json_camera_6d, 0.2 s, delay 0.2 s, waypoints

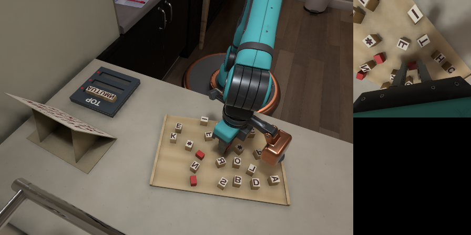R 141 75 642, -2 61 79, 67 -58 46, 30. Camera 1363, 2 -61 -79
{"arm": {"position": [0.141, 0.075, 0.642], "rotation": [-0.738, -0.542, 0.402, 0.675, -0.579, 0.458], "gripper": 0.030}}

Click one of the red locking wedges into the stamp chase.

{"arm": {"position": [0.142, 0.076, 0.643], "rotation": [-0.732, -0.547, 0.407, 0.681, -0.573, 0.456], "gripper": 0.000}}
